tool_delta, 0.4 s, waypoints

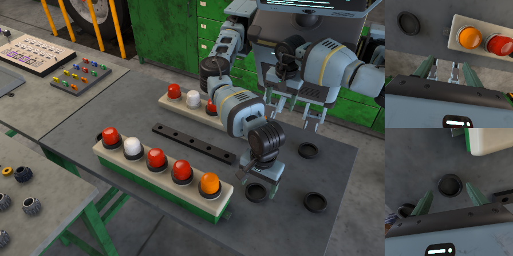R 160 774 538, 0 100 0, -82 0 57, 81. L 269 692 821, 0 100 -1, -84 0 55, 70. Base. Camera 816, -3 70 72, 100 4 0

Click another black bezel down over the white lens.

R499503509500500500500 L500500500 B500500500
